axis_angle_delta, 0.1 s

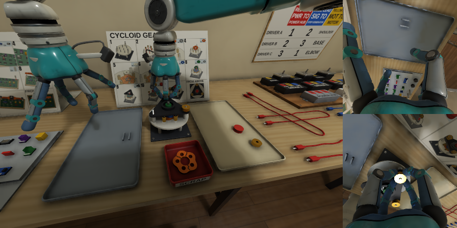R 511 -59 93, 1 0 -100, -15 -99 0, 19, tips 0 -16 123, 17 0 123, 0 16 123, -15 0 123. L 428 156 131, 0 1 -100, -57 -82 -1, 62, tips 0 37 123, 96 0 108, 0 -38 123, -95 0 110. Base. Head -10 38. Camera 162 -15 286, 77 -14 -62, -18 -98 0

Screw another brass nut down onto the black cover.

right position: 0.0 0.0 0.0; rotation: 0.00 -0.03 -1.00 1.4; gripper: 0.3; thumb: 0.1 1.6 -0.9; index: -2.6 0.0 -1.6; middle: 0.4 -2.4 -1.5; ring: 2.2 -0.1 -1.3
left position: 0.0 0.0 0.0; gripper: 6.2; thumb: 0.0 0.0 0.0; index: 0.0 0.0 0.0; middle: 0.0 0.0 0.0; ring: -0.2 0.0 -0.2
base: 0.0 0.0 0.0
